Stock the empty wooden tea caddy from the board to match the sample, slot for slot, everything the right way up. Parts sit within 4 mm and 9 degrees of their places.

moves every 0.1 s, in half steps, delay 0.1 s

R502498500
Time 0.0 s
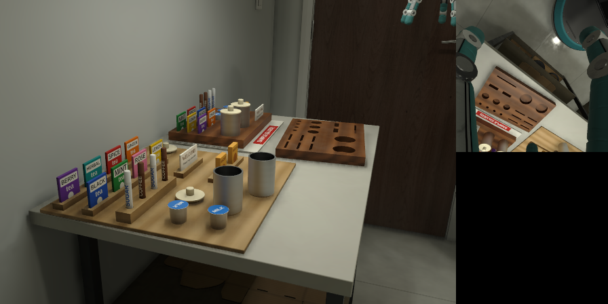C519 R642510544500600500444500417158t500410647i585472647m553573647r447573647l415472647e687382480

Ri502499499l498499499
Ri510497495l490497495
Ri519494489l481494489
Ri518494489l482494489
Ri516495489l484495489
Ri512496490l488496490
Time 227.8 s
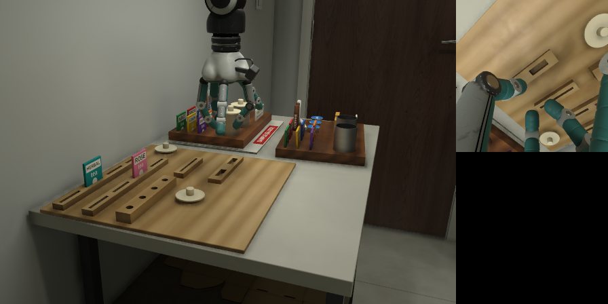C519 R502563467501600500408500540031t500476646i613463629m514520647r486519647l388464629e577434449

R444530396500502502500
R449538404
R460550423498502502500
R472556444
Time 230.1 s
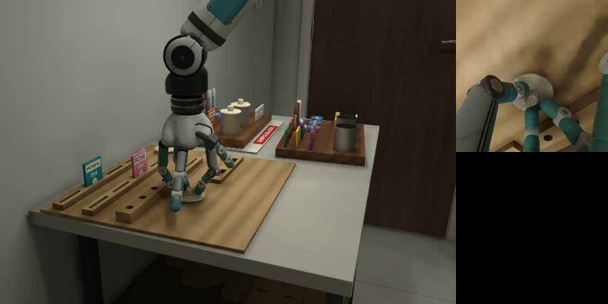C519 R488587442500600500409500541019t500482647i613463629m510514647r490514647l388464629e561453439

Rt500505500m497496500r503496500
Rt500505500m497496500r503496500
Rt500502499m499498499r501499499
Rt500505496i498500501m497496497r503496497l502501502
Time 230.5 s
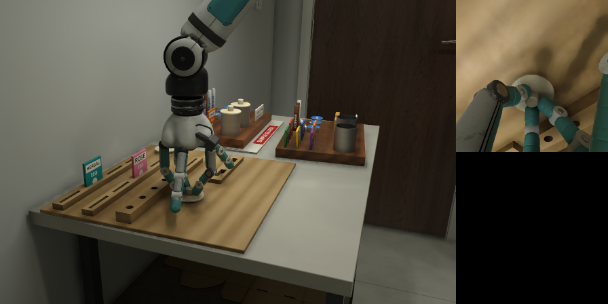C519 R487587442500600500409500541012t500486648i613463629m508511648r492511647l388464629e561453439

Rt500509493i495502505m495493494r505494494l505501504
Rt500510494i494502505r505493495l506502505
Ri494502505l506502505
Ri494502505l506502505
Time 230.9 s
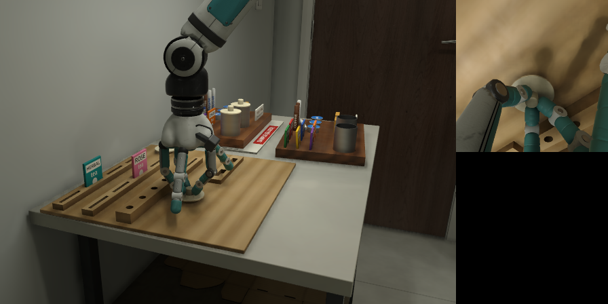C519 R488587442500600500409500541010t500486646i608465634m508511646r492511646l392465633e561453439

Ri494502505l506502505
Ri494502504l506502504
R504494500i494502504m495494496l506502504
R504474502l507502504
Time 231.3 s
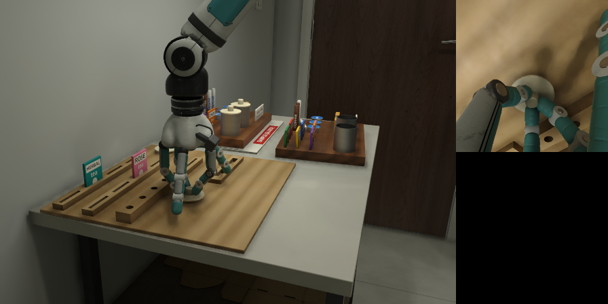C519 R488587442500600500409500541010t500486646i601467639m508511646r492511646l399467639e561452439

R508450505i494502503l507502504
R528428520i495502503l507502504
R549420534i495502503l506502503
R570426551i495502503l505502503
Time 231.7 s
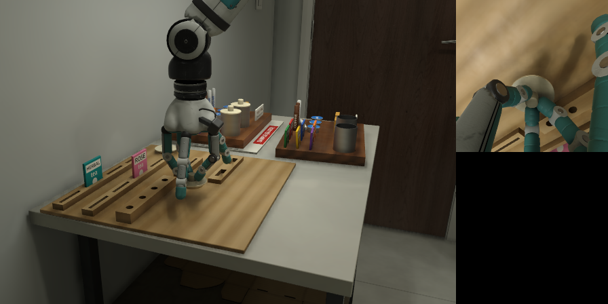C519 R491575445500600500409500541010t500487646i595469642m508511646r492511646l407470643e568441440

R587442562
R595458569500502500500
R600470571
R602480573
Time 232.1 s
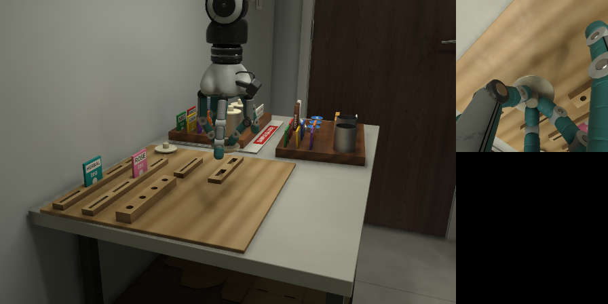C519 R510564458499600500409499542010t500487646i591471645m508511646r492511646l411471645e583427446

R602488573500500498500
R602492573
R602496573
R602498573
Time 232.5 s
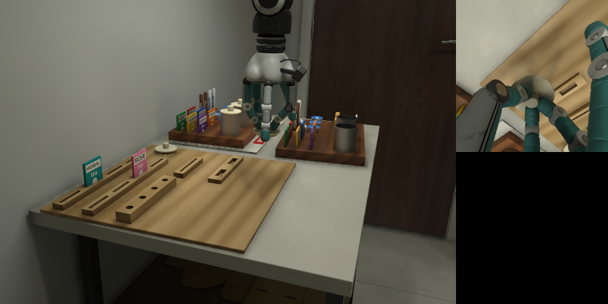C519 R532562474499600500409500542010t500487646i591471645m508511646r492511646l411471645e595420452

R604500572500502498500
R604500574
R602500575502502500500
R600502573
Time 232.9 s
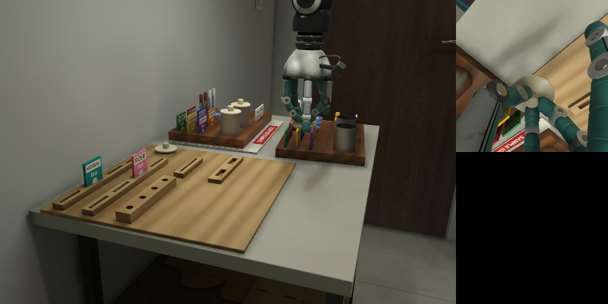C519 R555562490500600499410500543010t500487646i591471645m508511646r492511646l411471645e606416458

R597504569
R587504564
R572508553
R551512536
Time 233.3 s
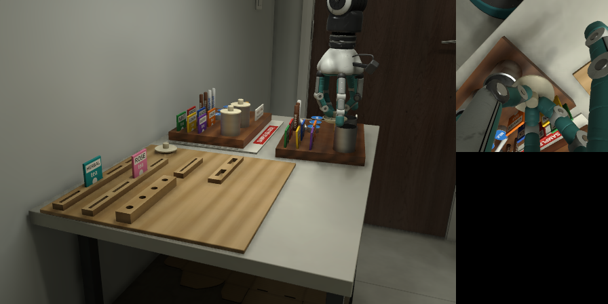C519 R575563505499600500410499543010t500487646i591471645m508511646r492511646l411471645e614416463

R530514522
R513508509
R504502502
hold
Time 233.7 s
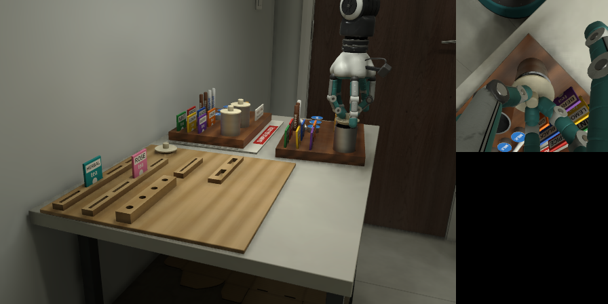C519 R580565509500600500410500543010t500487646i591471645m508511646r492511646l411471645e614416466

hold
hold
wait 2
R500500498
hold
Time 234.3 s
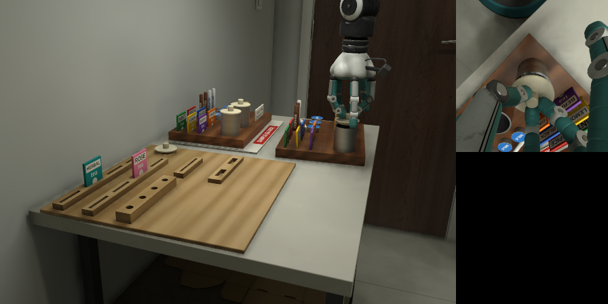C519 R580565509500600500410500543010t500487646i591471645m508511646r492511646l411471645e614416466

hold
hold
R502500500
R502502500
R500506500
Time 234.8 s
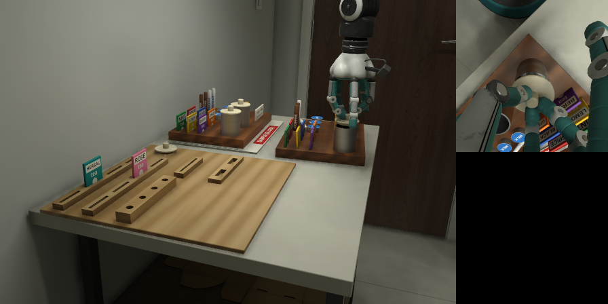C519 R580566508500600500410500543010t500487646i591471645m508511646r492511646l411471645e613417466

R500508500
R502510500
R502510500
R502508500
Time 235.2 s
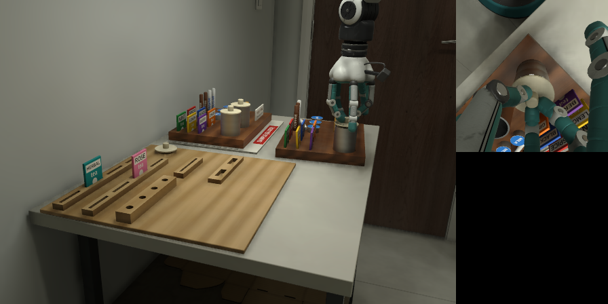C519 R580568508500600500410500543010t500487646i591471645m508511646r492511646l411471645e612418468

hold
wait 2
Rt500504498m497497498r502496498
R502500500t500501500m500499500r500499500
Rt500499500m500501500r500501500
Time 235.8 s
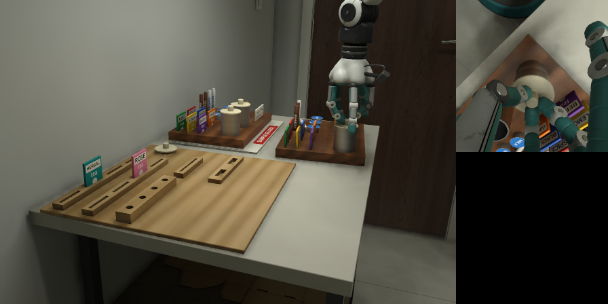C519 R580569508500600500410500543011t500486646i591471645m508511646r492511646l411471645e612418468

R502498500m501501500r500501500
Rt500499499r499501499
Rt500499499m501501499r499501499
Rt500495500i501500499m503504500r497504500l498499499
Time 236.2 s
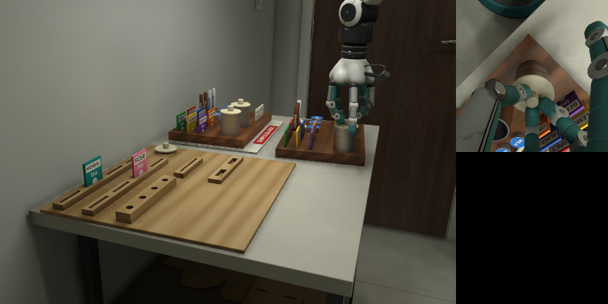C519 R580569509500600500410500543014t500484646i591471645m509512646r491512646l411471645e612418468

Rt500494500i511496493m503505500r496505500l488496493
Ri516495490m503505501r496505501l485495491
R500490500i515495490r498503501l485495491
R498468500t500497501i512496491m502503501r498503501l488496491
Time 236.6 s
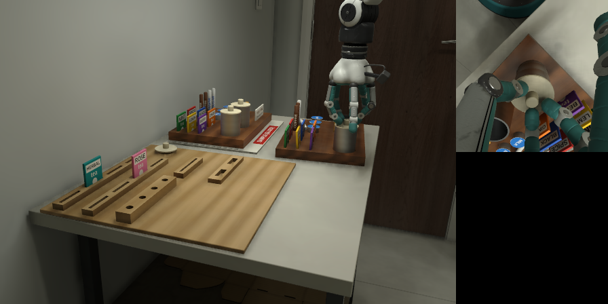C519 R580568509500600500410500543026t500479646i604467637m512517646r488517646l398467638e612418468

R482456499502504500500i508497493l491497492
R442466500500508500500i506498495l493498494
R402482503500512500500t500499500m501501500r499501500
R382494507498518500500i502499498
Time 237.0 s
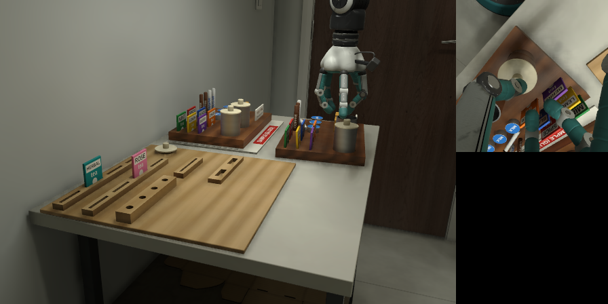C519 R568561509500600501412500548030t500476647i612464630m514519647r486519647l388464630e610417464

R378498505498522502500
R376500505500524504500
R376500503500526504500i502499498
R378498503498528504500
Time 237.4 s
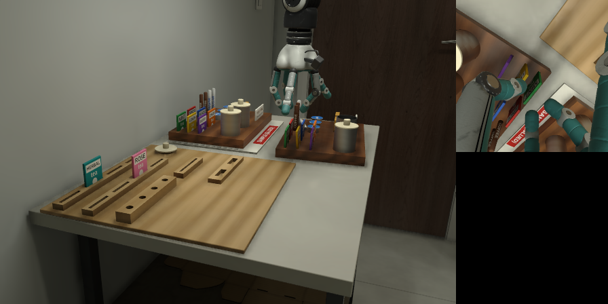C519 R540561510499600500423499563031t500476647i611464631m514519647r486519647l387464629e596425467

R378498505498530506500
R378500507500530506500i501500499
R378502505500530504500
R378504505500528504500
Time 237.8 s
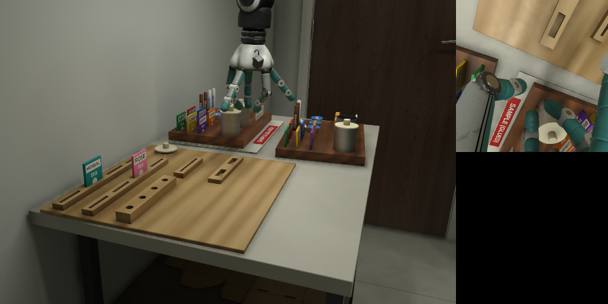C519 R512562511497600500439498579031t500476647i613463629m514519647r486519647l387464630e583436469

R378508505500526506500
R380512505500526506500
R384518505500524504500
R396526504502518504500
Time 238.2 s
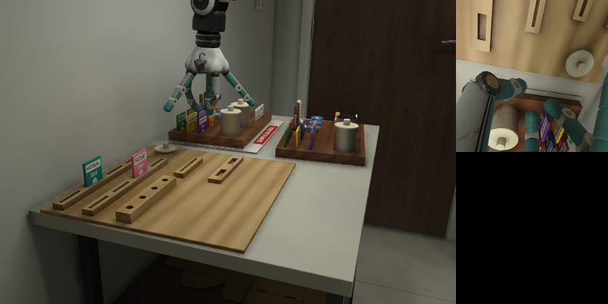C519 R485565512495600501456497590031t500476647i613463629m514519647r486519647l387464630e569454470

R408534505502514504500
R424544506500510502500
R442556504500508502500
R466554503
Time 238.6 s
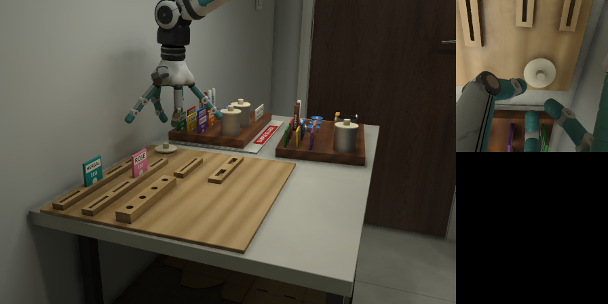C519 R468575513495600502465496593031t500476647i613463629m514519647r486519647l387464630e559478471

R486540501
R498520502
R502506502
hold
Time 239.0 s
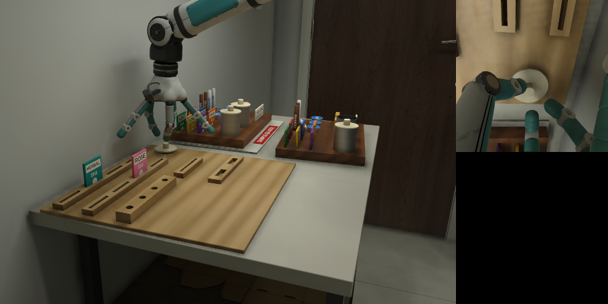C519 R466581513494600502465496594031t500476647i613463629m514519647r486519647l387464630e558486471

hold
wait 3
R504496500
hold
hold
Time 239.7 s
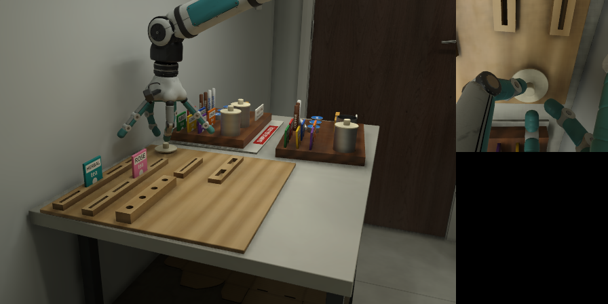C519 R466581513494600502465496593031t500476647i613463629m514519647r486519647l387464630e558485471

hold
R504516502t500503500m498497500r502498500
R504532502t500505500m497495500r503496500
R504530502t500505500m497495500r503496500
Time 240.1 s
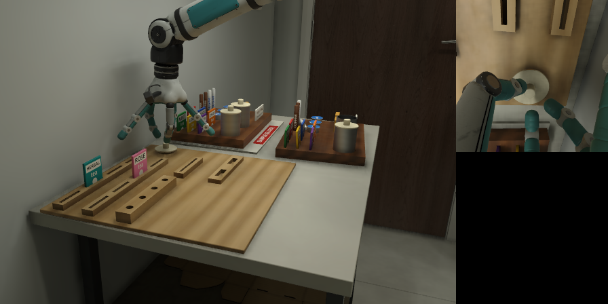C519 R466584513494600502465496593027t500478647i613463629m513517647r487518647l387464630e558488472

R504516502t500505500m496495500r503496500
R504504502500500500500t500505500m496495500r503495500
R504500500t500505500m496495500r503496500
Rt500505500m496495499r503495500
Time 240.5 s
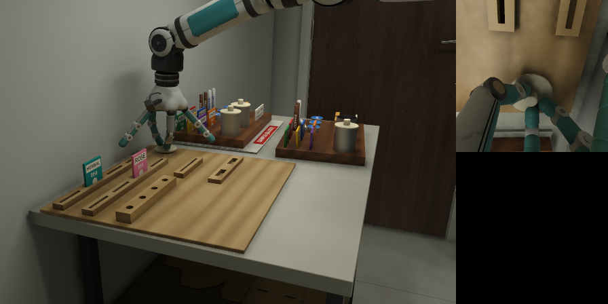C519 R466587513494600502465496593015t500484647i613463629m509512647r490513647l387464630e558490472

Rt500505500m496495499r504495500
Rt500500499m499499499r502497500
Rt500504497i499500501m497495497r503497497
Rt500508495i495501504m495493495r504494495l503501503
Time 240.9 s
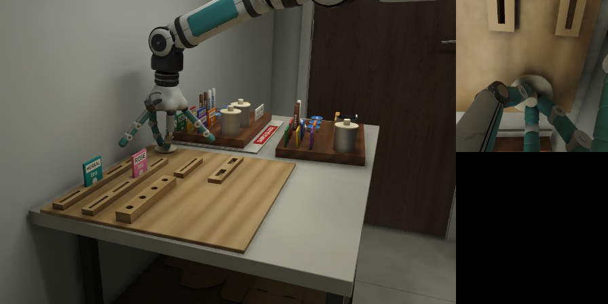C519 R466587513494600502465496593012t500485647i613463629m508510648r492511648l387464630e558490472

Ri494502505r504495496l507502506
Ri494502505
Ri494502505l507502505
Ri494502505l506502505
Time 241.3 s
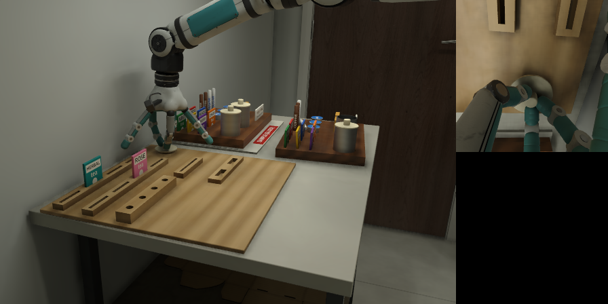C519 R466587513494600502465496593011t500486647i606465635m508510647r492511647l394466635e558490472

Ri494502505l506502505
R502494500i494502504l506502504
R504476500i494502504l504501503
R510454501
